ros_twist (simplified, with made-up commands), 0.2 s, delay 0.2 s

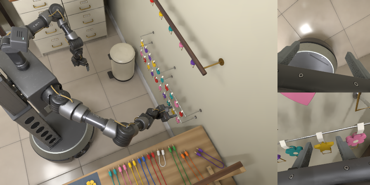R 610 -671 679, 82 -33 -47, -38 -93 0, 57. L 420 131 577, 0 0 -100, 39 -92 0, 110. Base. Camera -29 -882 2085, 36 30 -88, 70 -71 4

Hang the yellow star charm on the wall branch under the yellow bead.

right_twist: {linear: {x: 0.000, y: 0.000, z: 0.000}, angular: {x: 0.00, y: 0.00, z: 0.00}}
right_gripper: {position: 0.042}
left_twist: {linear: {x: 0.000, y: 0.000, z: 0.000}, angular: {x: 0.00, y: 0.00, z: 0.00}}
left_gripper: {position: 0.110}
cmd_vel: {linear: {x: 0.000, y: 0.000}, angular: {z: 0.00}}
